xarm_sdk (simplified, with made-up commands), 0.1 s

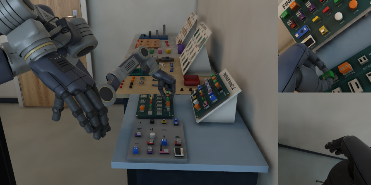R 369 -291 1099, 0 0 -100, 94 -34 0, 96, tips 15 -12 123, 21 106 124, 4 106 125, -13 107 122, -28 104 102. L 533 440 840, 6 2 -100, -100 -7 -6, 2, tips 15 -34 124, 16 -58 125, 7 -44 63, -10 -42 56, -22 -42 51. Base. Camera 546 -759 1355, -11 92 -38, 99 11 -3
right.set_servo_cartesian([369.0, -291.1, 1098.5, -180.0, 0.1, 70.0])
right.set_gripper_position(850)
right.move_thumb(15.0, -12.0, 123.1)
right.move_index(21.1, 105.7, 124.2)
right.move_middle(4.0, 106.3, 125.3)
right.move_ring(-12.5, 106.7, 121.6)
right.move_little(-28.1, 104.4, 102.2)
left.set_servo_cartesian([533.2, 439.9, 840.0, -176.4, 0.8, -86.2])
left.set_gripper_position(15)
left.move_thumb(14.9, -34.3, 124.2)
left.move_index(15.8, -58.0, 125.2)
left.move_middle(6.7, -43.9, 63.2)
left.move_ring(-9.8, -42.0, 56.1)
left.move_little(-21.8, -41.5, 50.9)
base.move(0.0, 0.0, 0.0)

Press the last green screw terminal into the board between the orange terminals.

right.set_servo_cartesian([369.6, -290.7, 1098.4, -179.9, 0.1, 70.0])
left.set_servo_cartesian([533.7, 439.9, 838.5, -176.5, 0.7, -86.2])
left.set_gripper_position(0)
left.move_thumb(16.0, -47.7, 120.2)
left.move_index(17.9, -45.6, 120.7)
left.move_middle(6.6, -43.9, 63.7)
left.move_ring(-10.0, -41.8, 56.2)
left.move_little(-21.3, -41.1, 51.3)
